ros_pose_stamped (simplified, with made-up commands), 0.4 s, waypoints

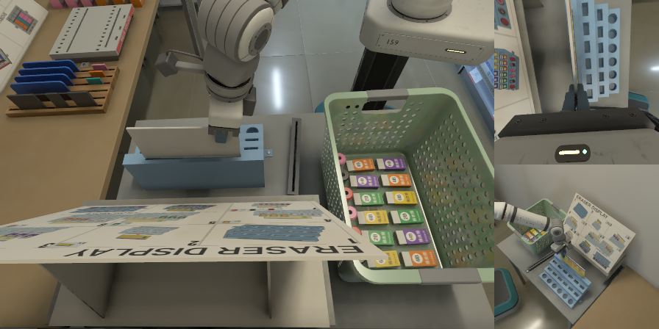R 664 -337 1007, 7 -21 -97, -95 -32 0, 3. Camera 931 -164 1427, -45 -22 -86, -32 94 -7
pose: {position: {x: 0.6636, y: -0.3372, z: 1.0065}, orientation: {x: 0.807, y: -0.579, z: 0.090, w: 0.067}}
gripper: {position: 0.0030}

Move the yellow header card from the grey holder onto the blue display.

pose: {position: {x: 0.6641, y: -0.3389, z: 0.9987}, orientation: {x: 0.809, y: -0.580, z: 0.076, w: 0.056}}
gripper: {position: 0.0000}
